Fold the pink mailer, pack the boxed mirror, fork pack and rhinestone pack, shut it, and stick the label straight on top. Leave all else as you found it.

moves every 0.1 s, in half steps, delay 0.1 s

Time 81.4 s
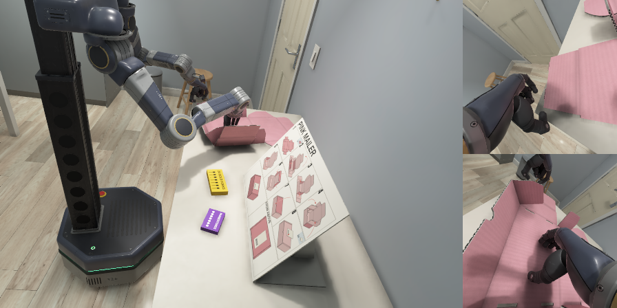C535 R518669528501600499497501600070t515506624i521593625m505589624r488594622l473594608e475626442 L480672595499600498438497422029t516484607i516423607m506457574r490460566l478461560e401632620

L506522481e512504492
L507506475
L506496481500500502500t501500500
L504486493
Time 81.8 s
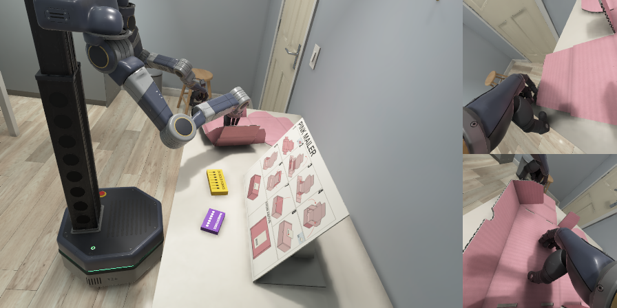C535 R518669528501600499497501600070t515507624i521593625m505589624r488594622l473594608e475626442 L481674592499600498439498421029t515483607i516423607m506457574r490460566l478461560e403633619

L503492496i500501501
L502502498
L499506506
L497502514i500501500
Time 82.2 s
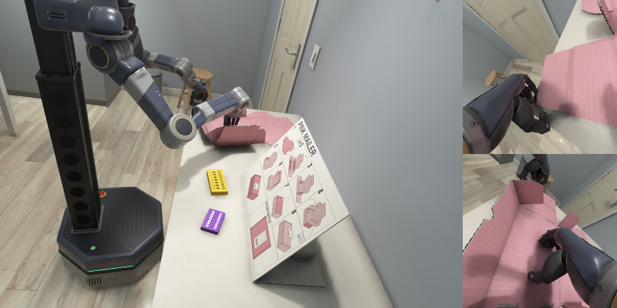C535 R518669528501600499497501600070t515506624i521593625m505589624r488594622l473594608e475626442 L481673592498600498439497421029t516483607i516423608m506457574r490460566l478461560e404633619

L498500512
Li500500499
hold
hold
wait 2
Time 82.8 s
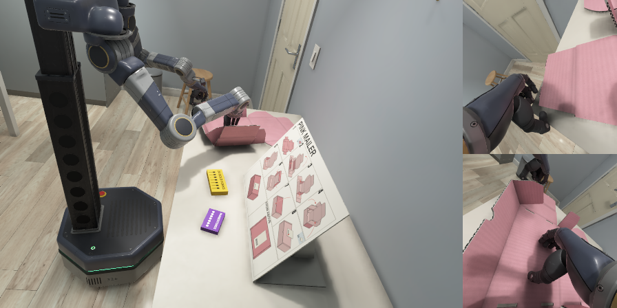C535 R518669528501600499497501600070t515506624i521593625m505589624r488594622l473594608e475626442 L481673594498600498438497421028t516483607i516423607m506457574r490460566l478461560e402633620

L502498498
hold
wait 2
L500506500
L500512498
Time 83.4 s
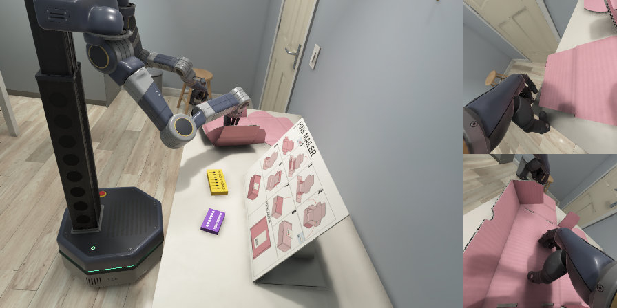C535 R518669528501600499497501600070t515506624i521593625m505589624r488594622l473594608e475626442 L481673594498600498438497421028t516483607i516423607m506457574r490460566l478461560e402633620

L504510489
L506506481
L505504485i500500501
hold
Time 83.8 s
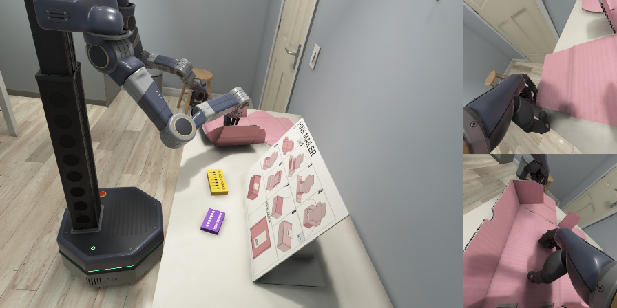C535 R518669528501600499497501600070t515506624i521593625m505589624r488594622l473594608e475626442 L481674592499600498439498421029t516483607i516423607m506457574r490460566l478461560e404634618

L501496496i500500502
L501486496e507494507
L503474496i500501501e513490509
L503464495
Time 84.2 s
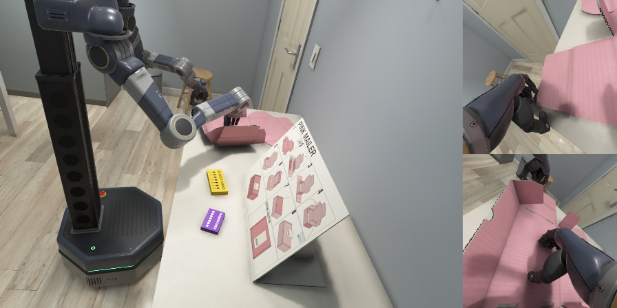C535 R518669528501600499497501600070t515506624i521593625m505589624r488594622l473594608e475626442 L481671592498600498439497421029t516483607i516422609m506457574r490460566l478461560e405633619

L504456491
L505450485500502500500i500502499
L509442475500504500500
L511438467500508500500e553482502
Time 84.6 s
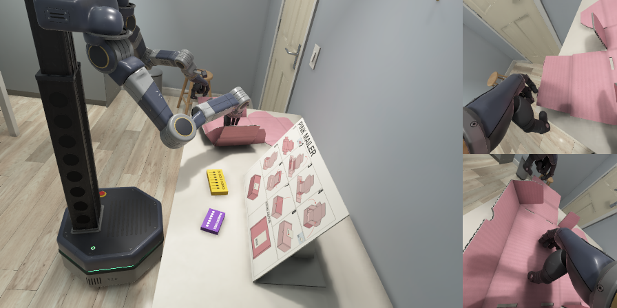C535 R518669528501600499497501600070t515506624i521593625m505589624r488594622l473594608e475626442 L482661590499600498438497421029t516483607i516422609m506457574r490460566l478461560e409632620

L512440460500512500500e557478501
L513442456500514500500i501502499e558478495
L514446450500516500500
L515452444500520502500
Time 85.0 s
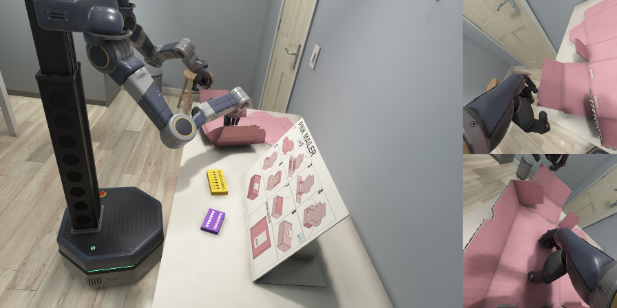C535 R518669528501600499497501600070t515506624i521593625m505589624r488594622l473594608e475626442 L484648582499600498432498427029t516483607i516423608m506457574r490460566l478461560e421627619

L518462440500522502500
L519472437500522500500i500502499
L519482435500524500500e551480478
L520490433500524502500e545482479
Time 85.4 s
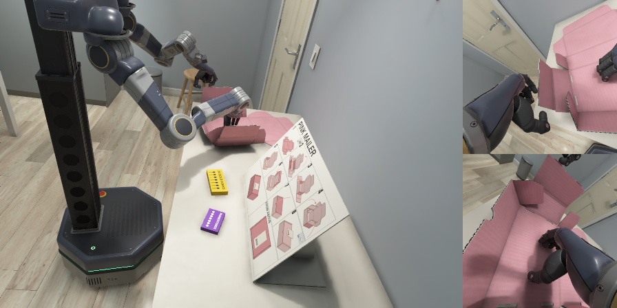C535 R518669528501600499497501600070t515506624i521593625m505589624r488594622l473594608e475626442 L489639567499600499420498440028t516483607i516424606m506457574r490460566l478461560e436622614

L519502435500526502500i500501501e535490477
L519510438500528500500e525496478
L518518442498528500500e516500483
L517526448498528500500e509502487
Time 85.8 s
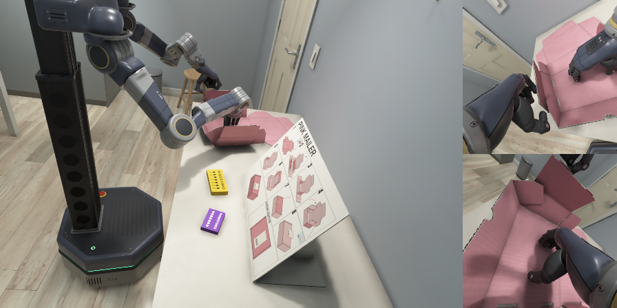C535 R518669528501600499497501600070t515506624i521593625m505589624r488594622l473594608e475626442 L493641554498600499409497458028t516483607i516424607m506457574r490460566l478461560e443620609

L515536456500528500500
L511540466500526500500i500499501
L509538477500522500500
L505534485498518500500
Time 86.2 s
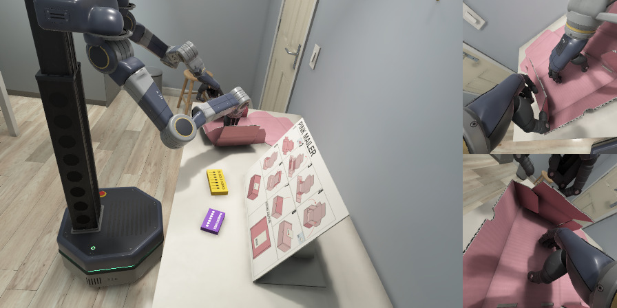C535 R518669528501600499497501600070t515506624i521593625m505589624r488594622l473594608e475626442 L495648547497600500403497474028t516483607i516425607m506457574r490460566l478461560e443622608

L504524493498510500500i500498501
hold
hold
L500502500
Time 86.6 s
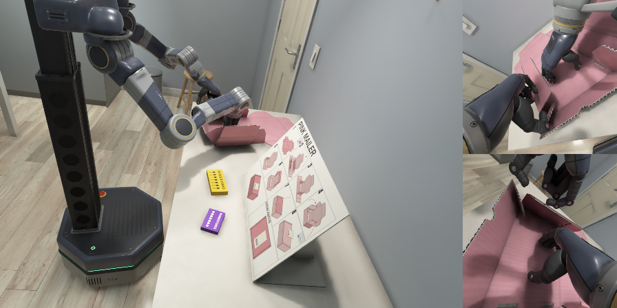C535 R518669528501600499497501600070t515506624i521593625m505589624r488594622l473594608e475626442 L496651545498600499402498481028t516483607i516424607m506457574r490460566l478461560e440623609

L499496504t500496500i500503501
L496470528500496498500t500495500i500504501
L495444554501494496500i500505501e487476536
L499440575t501497500i501505500
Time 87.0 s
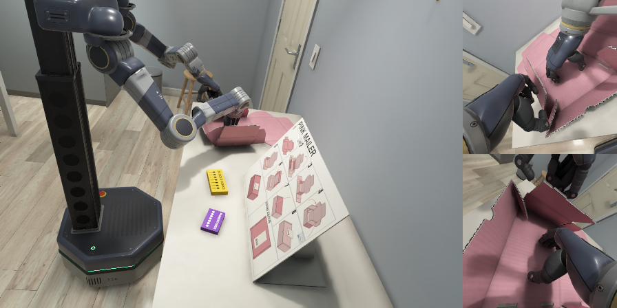C535 R518669528500600499497501600070t515506624i522593625m505589624r488594622l473594608e475626442 L495647549499600499402499479023t516480607i516427608m506457574r490460566l478461560e439623610

L505452585502504500500t501498500i501505500
L514470574500522500500
L523486560500538500500t500497500
L530494553500546500500t500499500e449484539
